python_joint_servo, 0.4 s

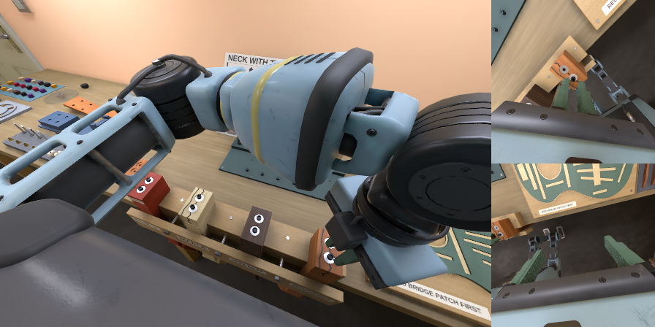R joints 40 114 23 126 132 -102 43, 291 -365 302, 0 0 -100, 0 -100 0, 110. L joints 122 -2 -79 108 98 -99 -129, 317 -80 151, 0 1 -100, -86 -51 -1, 16. Torso joints 404. Base. Head 20 48. Camera 189 27 447, 63 23 -74, 34 -94 0
right.servo_j([0.692, 1.998, 0.401, 2.198, 2.296, -1.780, 0.746])
right.gripper.move(0.110)
left.servo_j([2.127, -0.028, -1.386, 1.879, 1.711, -1.724, -2.249])
left.gripper.move(0.016)
torso.move(0.404)
base.move(0.000, 0.000, 0.000)
head.move(0.350, 0.839)

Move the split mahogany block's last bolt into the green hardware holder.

right.servo_j([0.694, 1.998, 0.402, 2.196, 2.297, -1.781, 0.746])
left.servo_j([2.133, -0.026, -1.393, 1.882, 1.710, -1.716, -2.703])
head.move(0.349, 0.839)
